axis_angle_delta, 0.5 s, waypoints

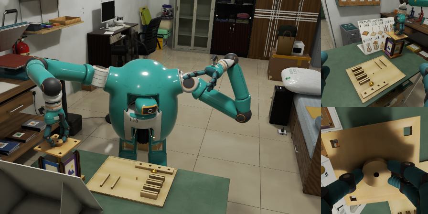R 499 -339 219, 0 -1 -100, -87 49 0, 32, tips 0 -24 145, 12 25 146, -12 25 146. L 280 247 413, 59 -75 -29, -78 -62 2, 126, tips 0 75 145, 12 -74 147, -12 -74 147. Base. Camera 1618 30 873, -91 4 -40, 2 100 4

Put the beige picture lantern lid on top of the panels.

right position: -0.1 -0.1 -1.1; rotation: 0.48 -0.12 -0.87 1.4; gripper: 1.7; thumb: 0.0 1.8 -0.7; index: 0.0 -1.4 -0.4; middle: 0.0 -1.6 -0.4
left position: 0.0 0.0 0.0
base: 0.0 0.0 0.0
